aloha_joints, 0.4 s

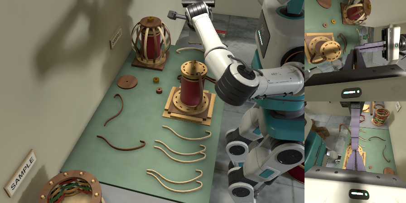R joints 112 59 -93 117 -48 61 -26, 382 -69 327, 0 71 -71, 99 -11 -11, 4. L joints 112 39 -90 111 -52 54 -113, 381 -40 343, -3 -71 -70, 0 -70 71, 11. Torso joints 365. Base. Camera 412 1019 958, 10 -73 -68, -99 -13 -1
[1.948, 0.688, -1.569, 1.940, -0.908, 0.945, -1.967, 0.09, 1.963, 1.022, -1.620, 2.037, -0.833, 1.065, -0.461, 0.03, 0.365, 0.000, 0.000, 0.000]

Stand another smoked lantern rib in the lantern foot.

[1.949, 0.689, -1.570, 1.941, -0.909, 0.945, -1.966, 0.00, 1.962, 1.022, -1.619, 2.037, -0.833, 1.064, -0.461, 0.19, 0.365, 0.000, 0.000, 0.000]
